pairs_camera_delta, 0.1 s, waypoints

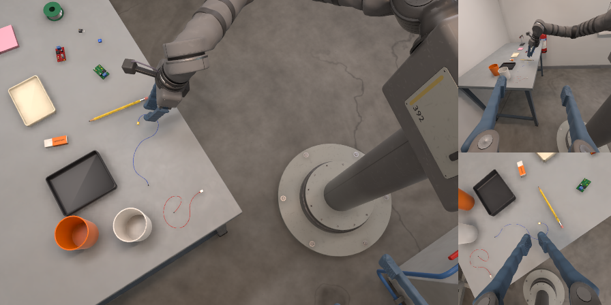R -196 -104 957, -45 35 82, -9 -93 35, 16. L 240 239 680, -64 -59 49, 77 -49 42, 124. Camera 1000, 0 -26 -96

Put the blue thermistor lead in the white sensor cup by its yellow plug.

R: position x=-14 y=+12 z=+32 rotation rx=+4.7 ry=+7.7 rz=+7.4 | L: position x=+0 y=+0 z=+0 rotation rx=+0.1 ry=-0.1 rz=+0.0
